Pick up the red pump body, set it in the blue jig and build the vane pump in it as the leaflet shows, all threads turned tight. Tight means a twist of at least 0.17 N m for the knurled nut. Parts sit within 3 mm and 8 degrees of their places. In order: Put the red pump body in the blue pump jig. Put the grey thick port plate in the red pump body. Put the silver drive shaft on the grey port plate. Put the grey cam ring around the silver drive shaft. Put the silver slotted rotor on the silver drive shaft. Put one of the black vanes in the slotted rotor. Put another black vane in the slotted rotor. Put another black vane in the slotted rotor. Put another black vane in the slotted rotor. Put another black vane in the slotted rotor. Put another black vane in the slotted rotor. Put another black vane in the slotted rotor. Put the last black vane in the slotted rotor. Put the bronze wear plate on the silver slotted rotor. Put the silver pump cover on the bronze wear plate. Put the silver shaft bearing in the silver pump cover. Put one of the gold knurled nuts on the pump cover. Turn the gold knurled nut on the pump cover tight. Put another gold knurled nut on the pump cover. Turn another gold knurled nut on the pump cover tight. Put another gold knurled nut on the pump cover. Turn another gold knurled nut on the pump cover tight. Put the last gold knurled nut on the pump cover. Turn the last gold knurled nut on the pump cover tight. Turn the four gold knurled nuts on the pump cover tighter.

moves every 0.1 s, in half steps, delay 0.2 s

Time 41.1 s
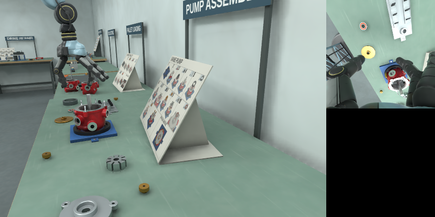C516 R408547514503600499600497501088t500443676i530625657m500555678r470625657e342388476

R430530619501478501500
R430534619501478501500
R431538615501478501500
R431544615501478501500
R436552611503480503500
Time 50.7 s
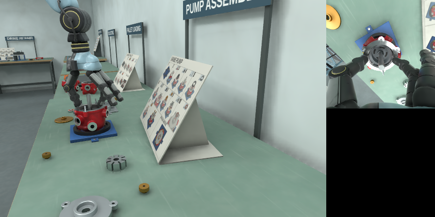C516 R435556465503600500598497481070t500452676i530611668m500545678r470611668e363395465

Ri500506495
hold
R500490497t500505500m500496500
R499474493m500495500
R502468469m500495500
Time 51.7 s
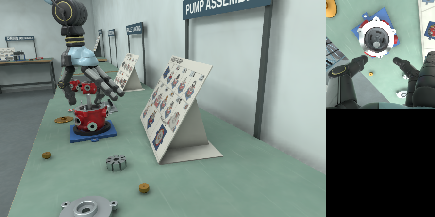C516 R437551450503600500598497478069t500452676i530623659m500544678r470623658e360393460

R555520378499516501500t500502500i500502498m500498500r500501500
R564526386499516501500i500504496m500502500
R573530392499516501500i500505496
R581538398499516501500t500498500i500505496
R583544410499516499500
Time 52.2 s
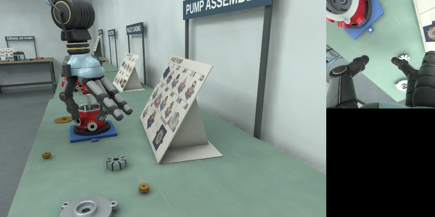C516 R450555420500600501593500464064t500455676i530621660m500542678r470625657e374400449

R584552423499514499500
R571554442499510499500
R553552463499506499500
R529540485
R511522498
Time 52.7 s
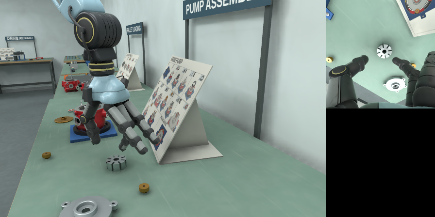C516 R469568399499600501589501454067t500454676i530623658m500544678r470625657e394417439

R504510502
hold
hold
hold
hold
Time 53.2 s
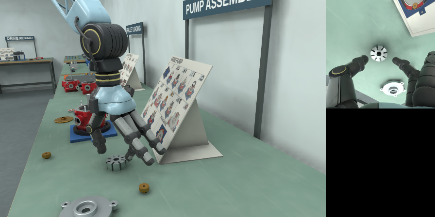C516 R472572398500600500588500453067t500454676i530623658m500544678r470625657e399422437

hold
R497518508
R495534515
R496542514
R500532506
R499518501
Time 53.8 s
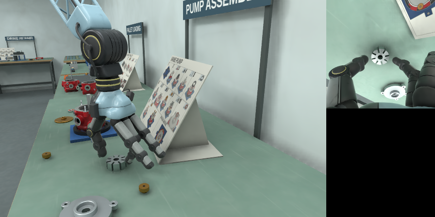C516 R471577400500600500588500453067t500454676i530623658m500544678r470625657e400423437

hold
hold
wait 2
Rt500503500m500497500
R500500500500498500500t500505500m500495500
hold
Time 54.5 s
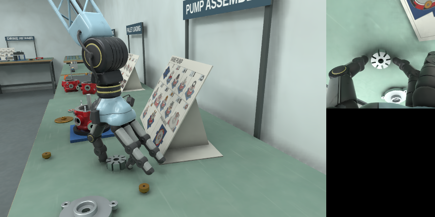C516 R471580400500600500588500453067t500454676i530623658m500544678r470625657e402425437

R500500500500500500500t500505500m500495500
R500500500500502500500t500505500m500495500
Rt500505500
Rt500505500m500496500
Rt500505500m500501500
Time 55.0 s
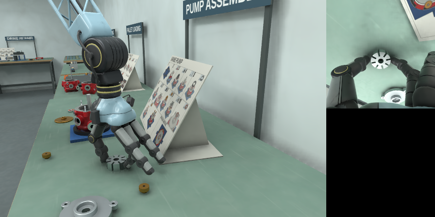C516 R471580400500600500588500453054t500460676i530623658m500537678r470625657e402425437

Rt500501500i500501499m500498500
Rt500503499i500499500m500493499r500498502
Rt500506499i500495504m500488498r500494505
R500498500t500507498i500492506m500487497r500491508
R500490500t500508498i500493505r500491507
R500482500i500495504m500488497r500492506
R500474500i500498501r500492506
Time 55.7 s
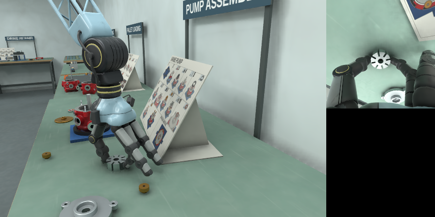C516 R471580400500600500588500453049t500463676i530613667m500535678r470618663e402425437

R499472501r500492505
R499480501i500501499r500492505
R500490500
Rr500494503
hold
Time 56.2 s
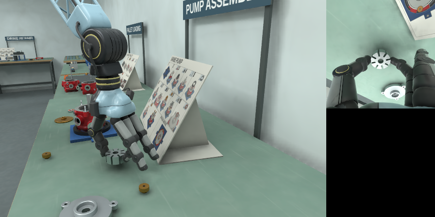C516 R471575400500600500588500453049t500463676i530604673m500535678r470606671e400422438

Ri500504497r500495503
R497484503500498500500r500495503
R494460508500494500500
R483430529500480500500
R468410558500458500500
R454406584500438500500
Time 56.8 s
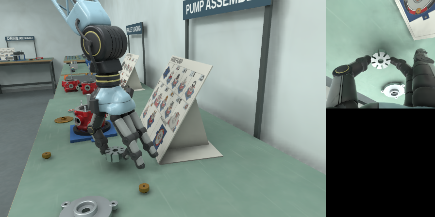C516 R471572401500600500589500455049t500463676i530602674m500535678r470598675e398420438

R443414602500428500500
R439428611501426501500
R435438617501424501500
R435446620501424501500
R432452622501424501500
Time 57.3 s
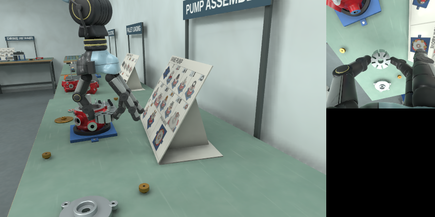C516 R460551422501600500600499504049t500463675i530602674m500535678r470598676e378402444

R432460625501426501500
R431470624500428500500
R439482611500442500500
R453496588501464501500
R470506556503484503500
